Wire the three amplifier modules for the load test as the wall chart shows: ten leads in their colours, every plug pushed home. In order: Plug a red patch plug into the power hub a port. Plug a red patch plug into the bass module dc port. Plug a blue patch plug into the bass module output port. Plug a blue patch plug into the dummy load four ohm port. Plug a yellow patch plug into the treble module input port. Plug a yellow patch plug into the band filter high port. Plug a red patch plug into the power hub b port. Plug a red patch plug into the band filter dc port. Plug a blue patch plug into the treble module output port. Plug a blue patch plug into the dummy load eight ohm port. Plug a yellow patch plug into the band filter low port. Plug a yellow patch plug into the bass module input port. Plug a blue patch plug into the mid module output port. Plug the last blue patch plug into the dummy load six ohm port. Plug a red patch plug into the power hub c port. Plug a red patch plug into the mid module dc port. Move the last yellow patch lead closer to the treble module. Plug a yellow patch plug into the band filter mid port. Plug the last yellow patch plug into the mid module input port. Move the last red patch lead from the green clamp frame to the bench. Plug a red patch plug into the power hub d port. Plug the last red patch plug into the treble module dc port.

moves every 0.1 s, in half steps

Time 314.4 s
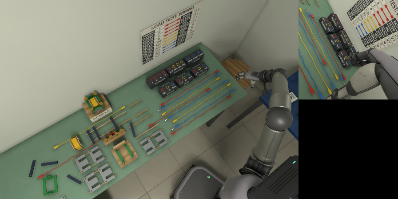C567 R636763388500600500421500561081t513490603i518589604m503590605r489590602e627695312

R498498498
Rm500499500
Ri498500500m500484499r500491501
Ri496500500m500463488r500464495
Ri496500500m501454468r502447472
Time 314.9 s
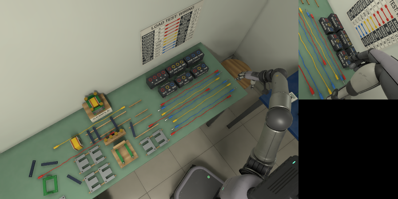C567 R636763388500600500421500561077t513490603i516589604m503570603r489575603e627695312

Rm502466464r502458456
Rm501485474r502482465
Rm501496489r501497483
Rm500499494r500499494
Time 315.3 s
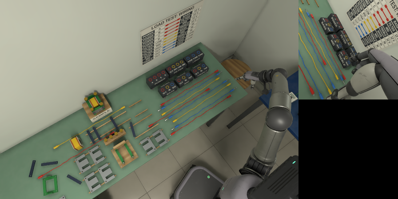C567 R636763388500600500421500561060t513489603i513588604m505537566r492533559e627695312

Rm500500496r500500495
R500494498
R500480498e502482500
R500460498e500464500
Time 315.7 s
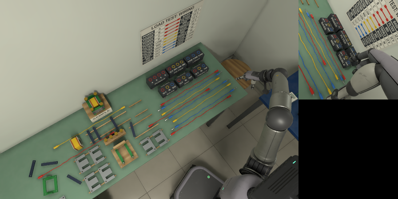C567 R636762388500600500421500561060t513489603i513588604m505537562r492533555e627695312

R498442498e500448500
R498434498e498442500
R498436498e500442500
R500448498e502444504
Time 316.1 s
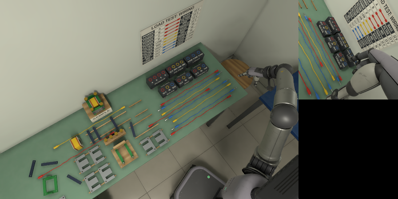C567 R636752388500600500421500561060t513489603i513588604m505537562r492533555e626686312

R500466498e502460504
hold
R498494498
hold
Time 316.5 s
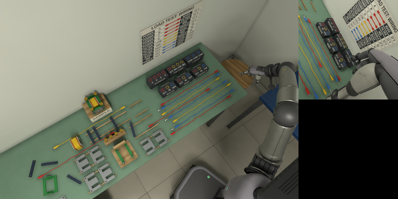C567 R636749388500600500421500561060t513489603i513588604m505537562r492533555e627681312

hold
B501499500
B505494497
B514485492
B524474486
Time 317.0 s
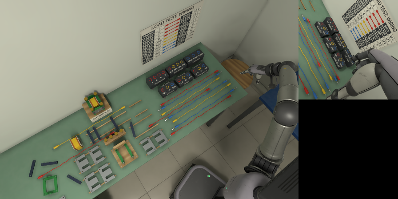C567 R637748390500600500422499562060t513489603i513588604m505537562r492533555e627681316

B532465481
B537458477
B540454475
B541454475
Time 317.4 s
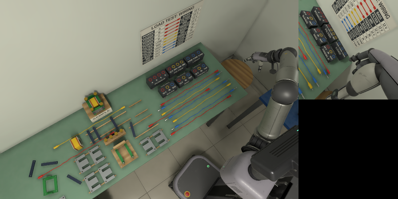C567 R644749409500600500425500566060t513489603i513588604m505537562r492533555e631681338

B538458477
B533464480
B526472485
B517482490
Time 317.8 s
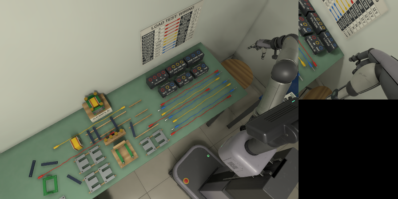C567 R654750432500600499430500571060t513489603i513588604m505537562r492533555e635681358

hold
hold
hold
hold
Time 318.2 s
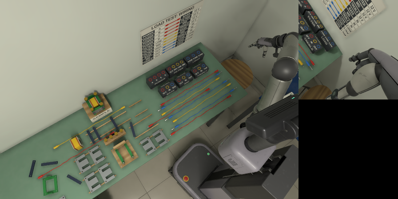C567 R655749433500600500430500572060t513489603i513588604m505537562r492533555e636681360

hold
hold
hold
hold
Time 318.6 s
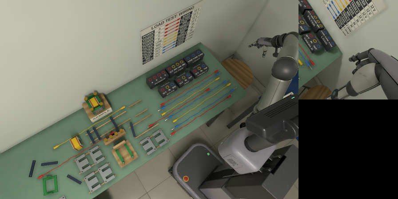C567 R656749433500600500430500572060t513489603i513588604m505537562r492533555e636681360

hold
R494498502502500500500
R484496510506498502500
R466492518514498502500
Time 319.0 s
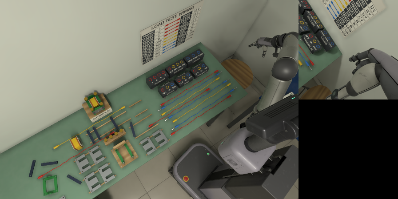C567 R655749434499600501430499571060t513489603i513588604m505537562r492533555e636681360

R446486529520496504500e480498496
R427480539528496504500e468496492
R409476547534494506500e460498493
R393476551540496507500e454496489
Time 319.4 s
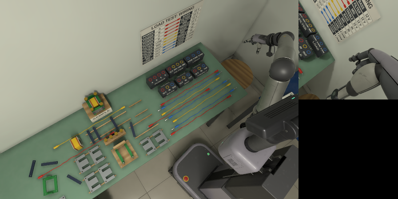C567 R645747440497599513429488569060t513489603i513588604m505537562r492533555e632681359

R379474552544498507500e448498485
R369478548544502505500e440498479
R365484540542506503500e436500477
R364494530540510501500e432504475
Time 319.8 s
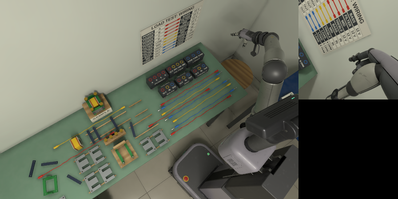C567 R626743448493593536429470564060t513489603i513588604m505537562r492533555e623680356

R372508520536514500500e432506475
R388524509530516498500e432510477
R410540501524520494500e436514483
R434552497518524488500e442518489
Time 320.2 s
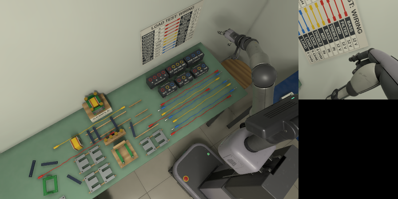C567 R607745451497585552434460563060t513489603i513588604m505537562r492533555e612681352

R462564495512528484500e450520497
R490570496510528480500e460522507
R516574496506530476500e468524514
R534576494502530474500e476524520
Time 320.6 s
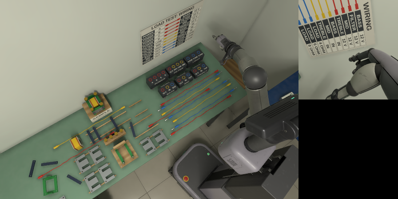C567 R604754451511582556439461569060t513489603i513588604m505537562r492533555e605685352

R546578489498530472500e480524522
R552578483494530470500e484524524
R552578475490528470500e484524524
R552576469486526472500e486522522
